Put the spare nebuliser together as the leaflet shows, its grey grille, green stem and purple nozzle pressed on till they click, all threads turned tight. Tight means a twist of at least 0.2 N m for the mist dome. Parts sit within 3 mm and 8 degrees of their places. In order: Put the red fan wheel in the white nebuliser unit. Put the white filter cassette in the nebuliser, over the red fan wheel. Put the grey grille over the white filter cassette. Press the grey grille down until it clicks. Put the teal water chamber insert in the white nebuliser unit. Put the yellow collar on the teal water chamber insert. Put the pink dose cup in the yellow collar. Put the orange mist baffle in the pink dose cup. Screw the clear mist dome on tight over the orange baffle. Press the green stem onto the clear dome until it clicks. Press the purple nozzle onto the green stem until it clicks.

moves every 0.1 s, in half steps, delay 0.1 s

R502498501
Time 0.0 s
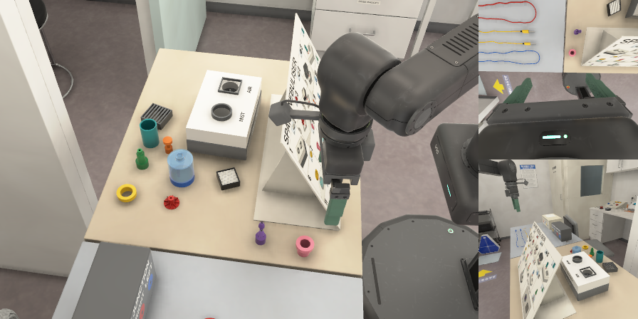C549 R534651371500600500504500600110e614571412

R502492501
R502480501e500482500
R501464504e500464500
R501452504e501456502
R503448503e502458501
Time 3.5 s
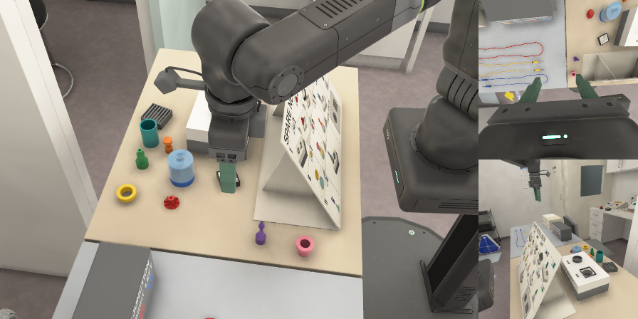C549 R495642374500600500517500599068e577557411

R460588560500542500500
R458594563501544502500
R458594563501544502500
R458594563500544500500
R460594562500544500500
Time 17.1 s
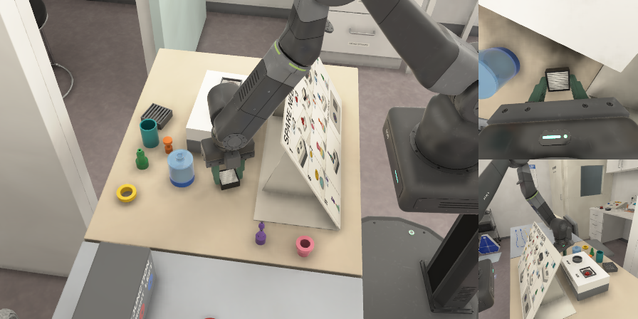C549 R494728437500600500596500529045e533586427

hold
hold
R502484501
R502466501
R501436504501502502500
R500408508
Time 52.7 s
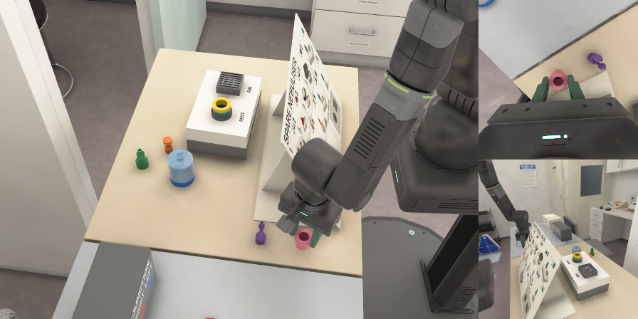C549 R533714390500600500417500556037e564570394

R433410520
R419418531
R413426539500502500500
R410436548
R411442558500502500500
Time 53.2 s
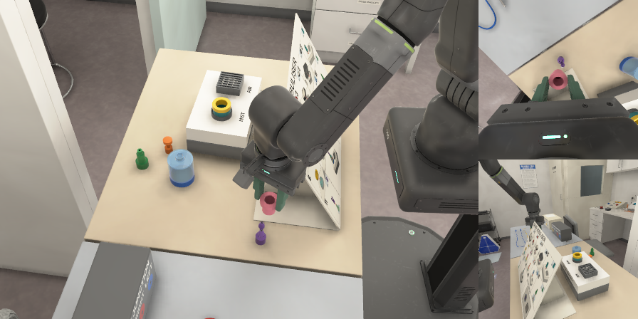C549 R512692397500600500418500557037e569561410

R417450571
R422458582501502502500
R432466592
R443470601500502500500
R458480609
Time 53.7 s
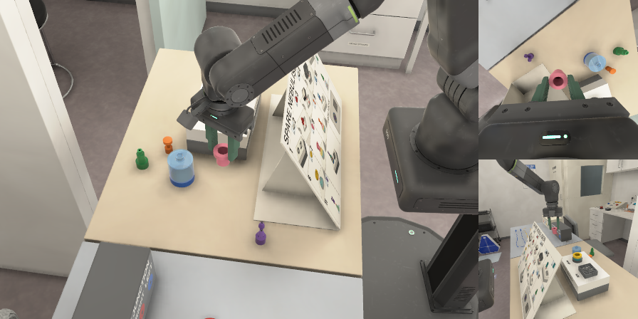C549 R490680419500600500418500558037e562562422

R470488616502502501500
R486496619502502501500
R499506620501502502500
R511518618
R520528613500502500500
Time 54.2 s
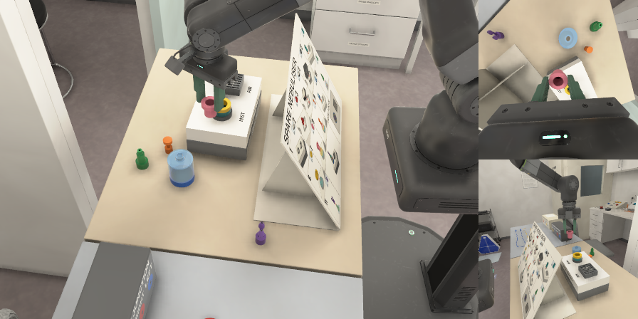C549 R485679452500600500420500559037e557563436

R524538593
R523546568502502499500
R518540538
R509528516
R506514505
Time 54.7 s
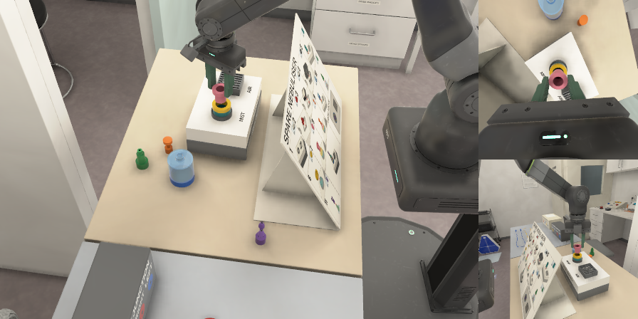C549 R490690471501600500420501560037e553567447

hold
hold
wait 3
R501498498
R501498496
hold
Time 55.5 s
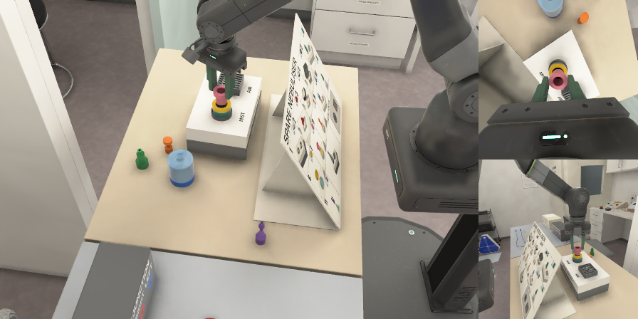C549 R490691471501600500420500561037e552567447

hold
hold
R502506501
R504514501
R504524499
R502532499
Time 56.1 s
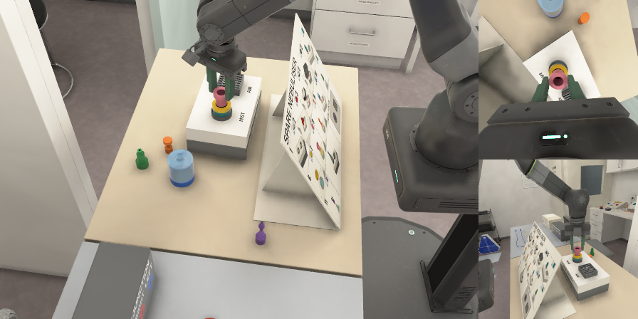C549 R490692471500600500420500561037e551568447

R500528500
R502518499
hold
R502500499501500502500
hold
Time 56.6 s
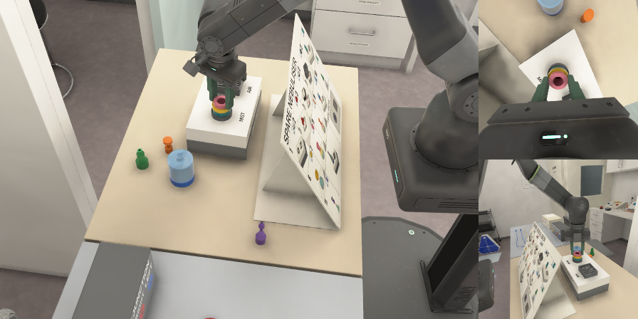C549 R490699471501600500420500561037e547571448

hold
R502498499500500500513
hold
hold
hold
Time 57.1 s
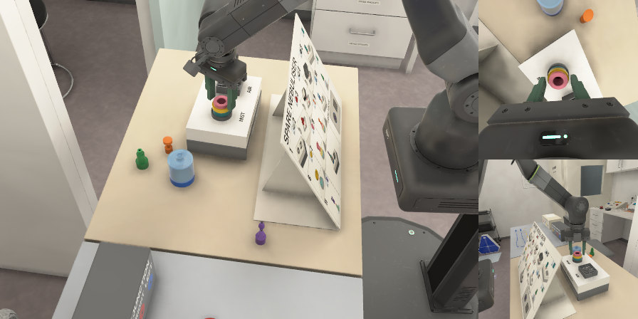C549 R490699471500600500420500561050e547571448

R502498499
R502488499
R498476499
R476470490500504500500
R449474482500508500500
R421498474500512500500
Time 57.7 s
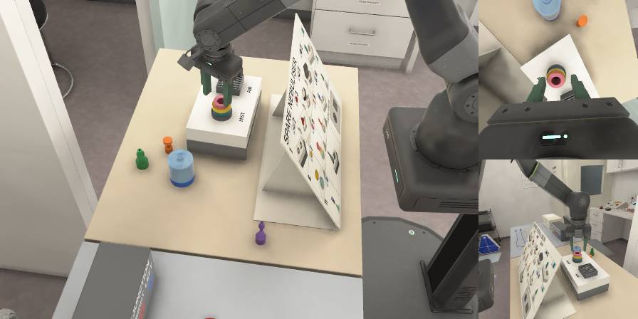C549 R486694470500600500422500562050e549570447

R405526468500514500493
R404548466500514500500
R414560470500512500500
R437568477501510502500
R460566485499506502500
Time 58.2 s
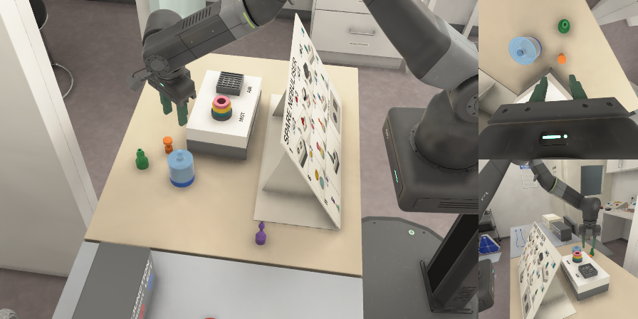C549 R461705462501600500430501571043e532586443

R479550492
R493532498501502502500
R502514499
hold
hold
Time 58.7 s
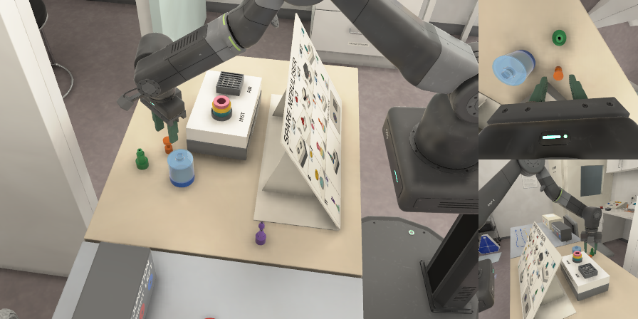C549 R457715460500600500432500573043e525595442

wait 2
R500504500
R500512500
R502522499
R502526501
R502522501
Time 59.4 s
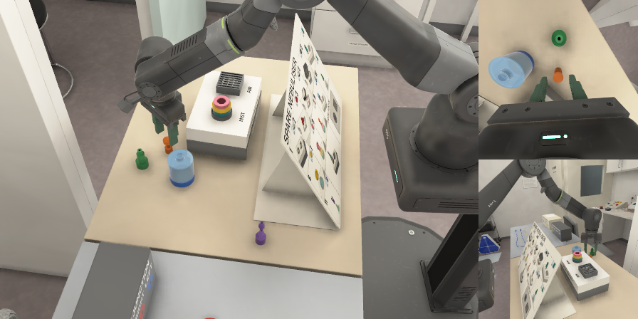C549 R457718460500600500432500573043e524597442

R502514499500500500477
hold
R502500499
hold
hold
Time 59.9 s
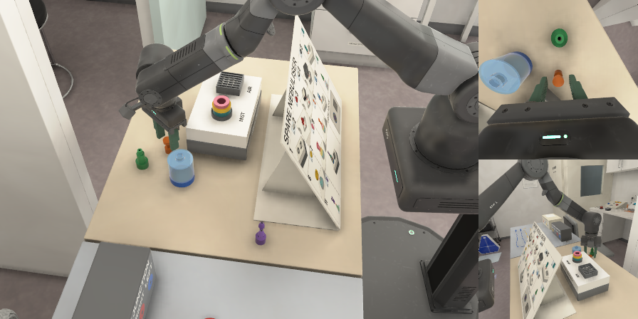C549 R457722460500600500432500573043e523600442

hold
hold
hold
R502488499
R502472499
R506448500500498500500
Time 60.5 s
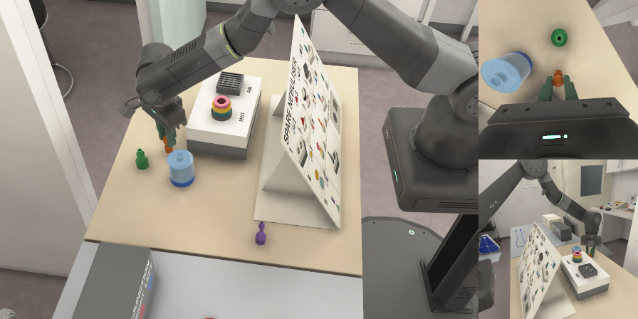C549 R457720460500600500432500573022e523599442

R511430503500496500500
R523410508500494500500
R539400513500490500500
R558402518500484500500
R571414522500480500500
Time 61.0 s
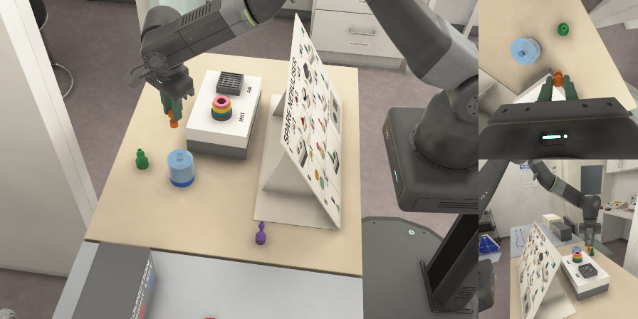C549 R464698463500600500427500568022e533585443

R583430527500476500500
R590446529499472498500
R585474526499474498500
R571500522500480500500
R544516514500486500500
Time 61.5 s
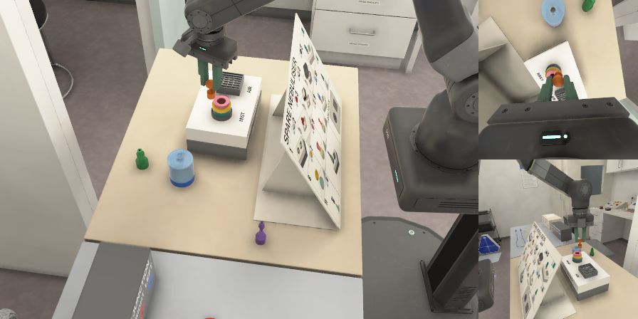C549 R486684470500600500413500550022e552567446

R519520507
R507512502
hold
hold
hold
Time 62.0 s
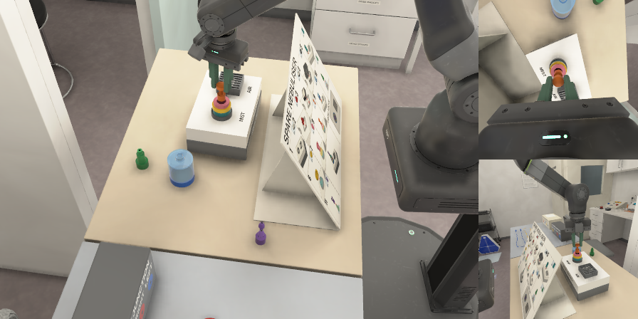C549 R490687471500600500411500546022e554566447

R501508498
R501518498
R502530499
R502536499
R500530500
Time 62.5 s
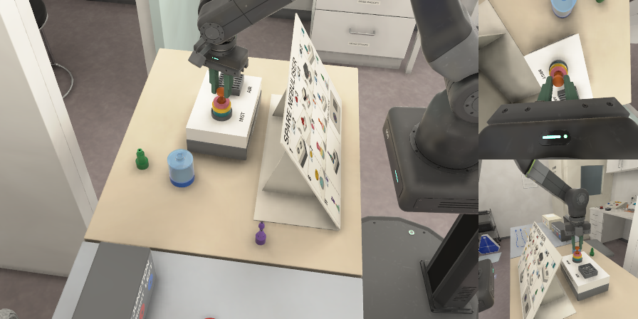C549 R490692471500600500411500546022e552567447

R502520499
R502510499
hold
hold
R502500499500500500513
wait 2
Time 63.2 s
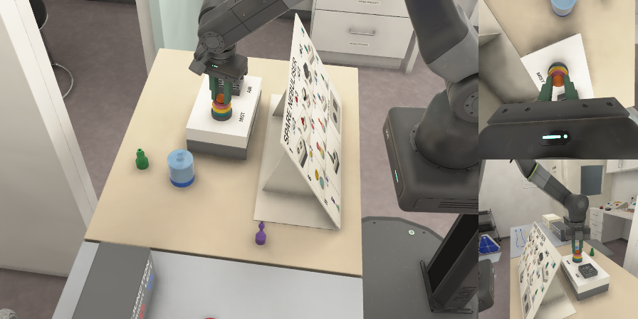C549 R490696471500600500411500546022e549570447

hold
hold
hold
R502496499500500500540
R502486499500500500540
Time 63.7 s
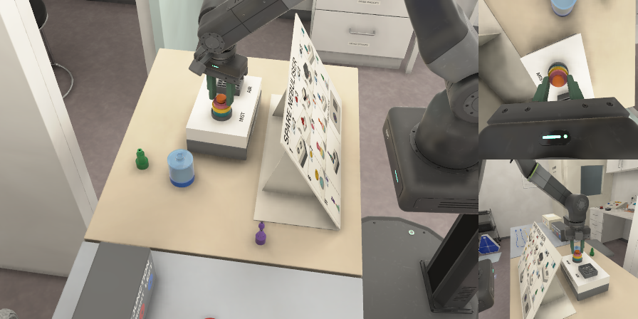C549 R490696471500600500411500546045e549570447

R499476496500496500523
R487476479500484500500
R471482459500470500500
R453500435500452500500
R440520418501438502500
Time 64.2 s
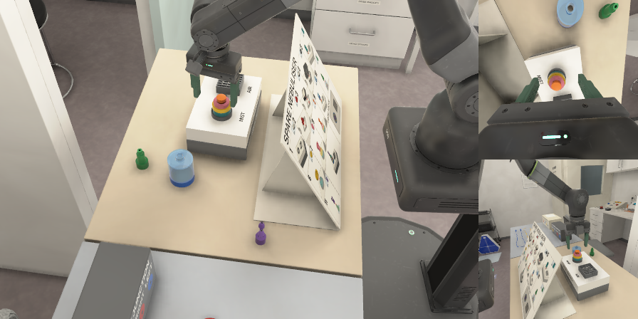C549 R485692465500600500405500530079e549569445

R438532412500434500500
R441536415500436500500
R449538428501446502500
R460536443499458502500
R475530466498474501500
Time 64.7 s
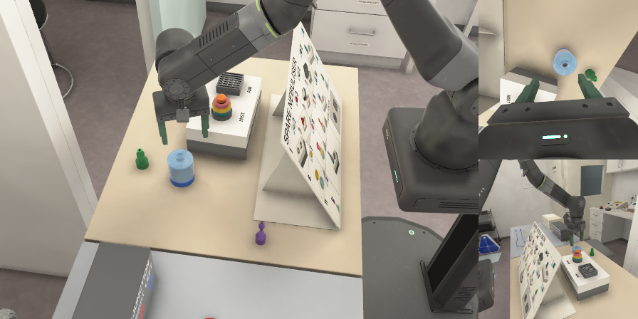C549 R469702443500600501404501473079e538579433

R488522483500486500500
R496510495
hold
hold
hold
hold
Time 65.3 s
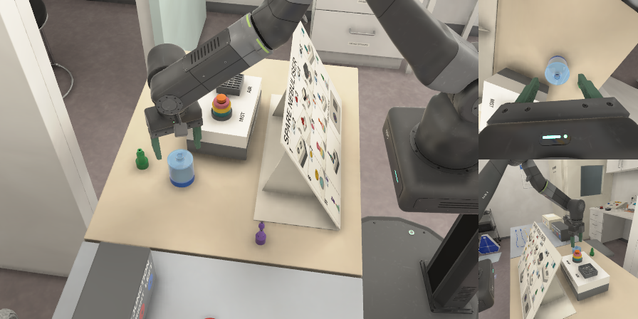C549 R466706439500600500407500464079e534584430

hold
R502500501
hold
R502498501
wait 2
R502506501
R504514501
R504526501
R502538501
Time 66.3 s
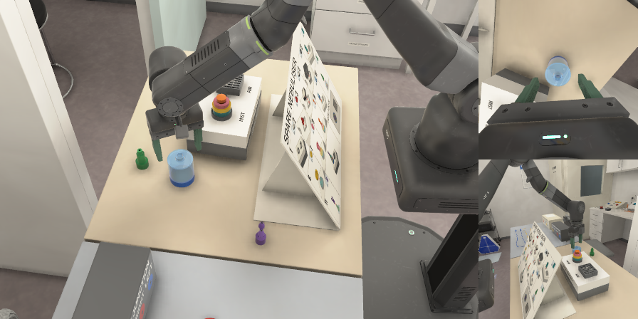C549 R467708440500600500407500464079e533585430

R502544501
R502542501
R502530499
R502518499498500501476
hold
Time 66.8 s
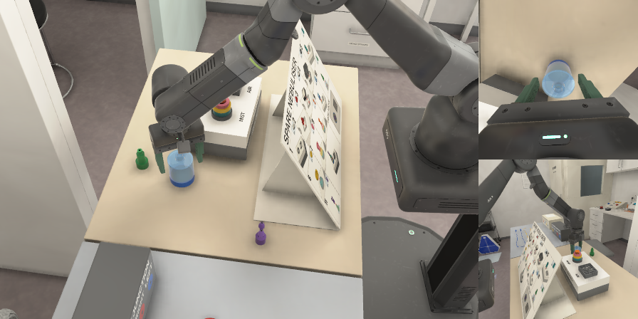C549 R467719440501600500407501464079e529591430

R501500502
hold
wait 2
R502486499500500500495
R502468501
R506438507501496502500
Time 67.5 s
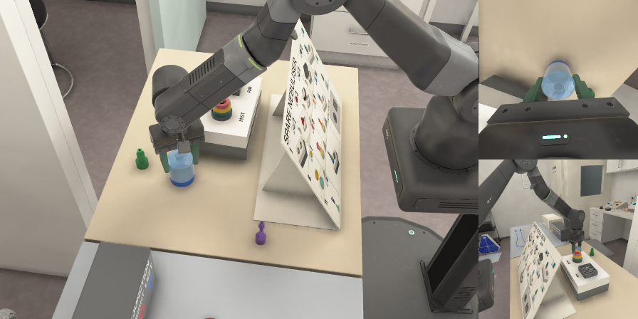C549 R467718440500600500407500464058e529591430

R512414513500490500500
R523396527500482500500
R531390541500474500500
R541394552500466500500
R549404565501458498500
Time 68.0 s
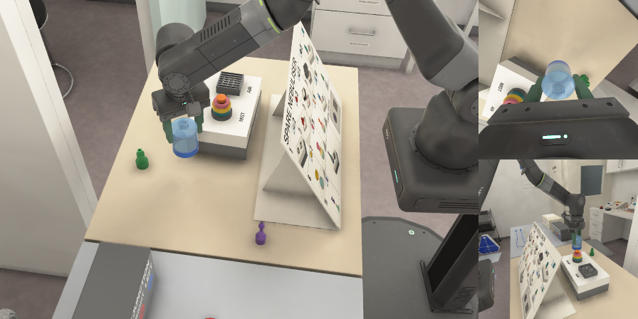C549 R471695445499600500412499452058e541576434

R557420577502450499500
R563438583500446500500
R561472578500448500500
R551506566500456500500
R531524541501472498500
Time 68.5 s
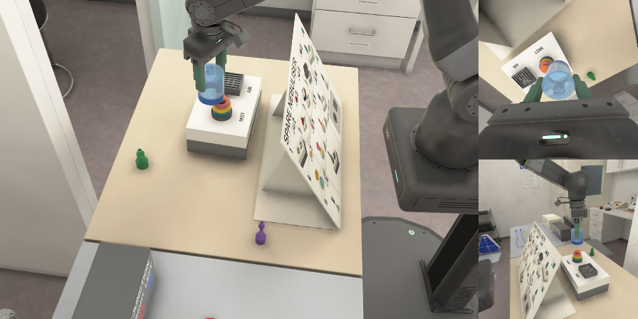C549 R486676466499600500443499418058e558563444

R511524515502488499500
R504516501
hold
R502498499
hold
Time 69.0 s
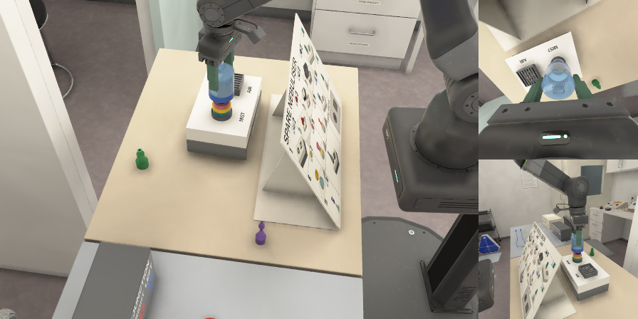C549 R490681471500600500454500411058e557563446

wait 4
R501498498
hold
hold
hold
R502506499
R502516499
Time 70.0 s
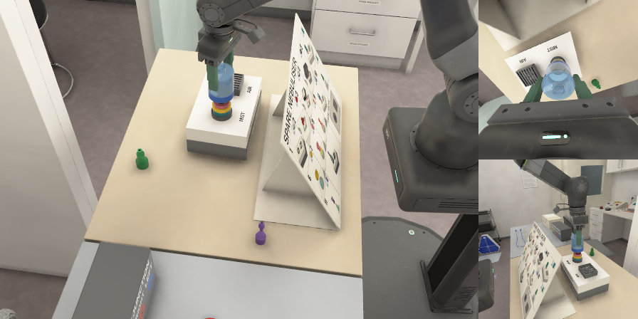C549 R490681471500600500454500411058e557563446

R502530499
R502542499
R504546499
R504542499
R502532499
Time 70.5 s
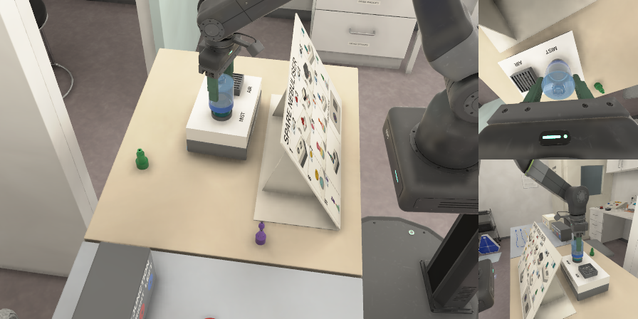C549 R490691471500600500454500411058e552567447

R502520499500504500500
R502508499500522500500
R502502499500546500500
R502502499500574500500
R502502499500596500500
